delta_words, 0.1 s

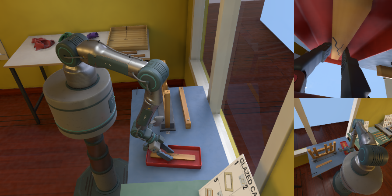R 70 1095 836, 67 74 -8, 13 0 99, 33. Camera 1119, -4 64 77, 100 6 0

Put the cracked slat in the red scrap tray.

R right 0 tipaway 0 open 15
